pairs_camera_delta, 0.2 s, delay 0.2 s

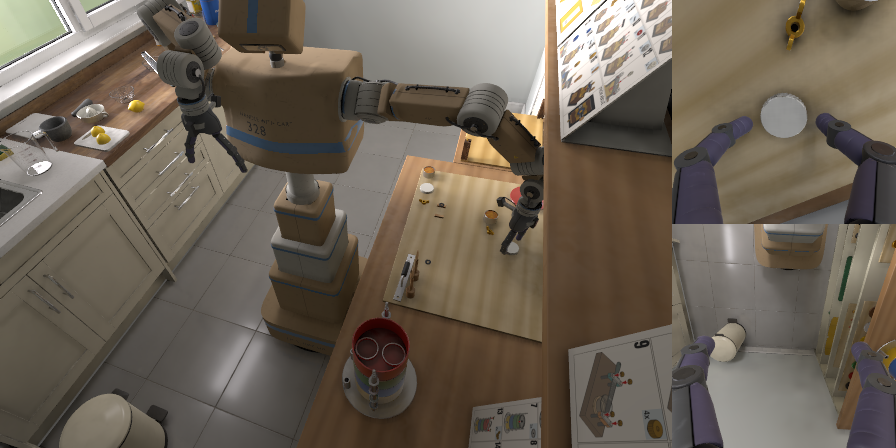R -293 -150 927, 7 67 74, 94 20 -26, 126, tips 0 -74 146, 0 74 147. L 532 59 1141, 7 67 74, 75 -52 40, 60, tips 0 38 146, 0 -38 147. Base. Camera 957, -7 -67 -74

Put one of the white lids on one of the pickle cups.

R: position x=-1 y=+0 z=+0 rotation rx=+0.1 ry=+0.1 rz=+0.0 | L: position x=+0 y=+8 z=+10 rotation rx=-0.2 ry=+0.2 rz=-0.2 grip=+1 thumb thumb_x=+0 thumb_y=+0 thumb_z=+0 index index_x=+0 index_y=+0 index_z=+0 | base forward=+0 left=+0 turn_left=+0.0
